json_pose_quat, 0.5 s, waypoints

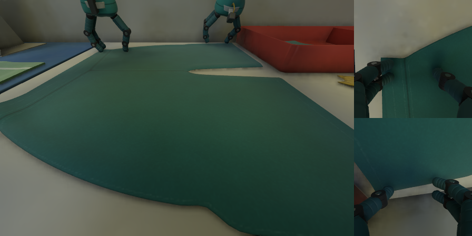R 804 -154 826, 47 9 -88, 2 99 11, 60, tips 0 -39 146, 12 38 146, -12 38 146. L 692 208 820, 26 3 -97, -4 -100 -4, 60, tips 0 39 145, 12 -38 146, -12 -38 146. Base. Head 0 38. Camera 182 0 924, 79 0 -62, 0 -100 0
{"right": {"position": [0.804, -0.154, 0.826], "rotation": [0.241, 0.021, 0.969, 0.049], "gripper": 0.060, "thumb": [0.000, -0.039, 0.146], "index": [0.012, 0.038, 0.146], "middle": [-0.012, 0.038, 0.146]}, "left": {"position": [0.692, 0.208, 0.820], "rotation": [0.020, -0.991, 0.023, -0.129], "gripper": 0.060, "thumb": [0.000, 0.039, 0.145], "index": [0.012, -0.038, 0.146], "middle": [-0.012, -0.038, 0.146]}, "base": [0.000, 0.000, 0.000], "head": [0.000, 0.663]}

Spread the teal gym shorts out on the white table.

{"right": {"position": [0.805, -0.153, 0.822], "gripper": 0.061, "thumb": [0.000, -0.040, 0.146], "index": [0.012, 0.038, 0.147], "middle": [-0.012, 0.038, 0.147]}, "left": {"position": [0.692, 0.209, 0.812], "rotation": [0.018, -0.991, 0.023, -0.129], "gripper": 0.061, "thumb": [0.000, 0.040, 0.145], "index": [0.012, -0.037, 0.146], "middle": [-0.012, -0.041, 0.147]}}
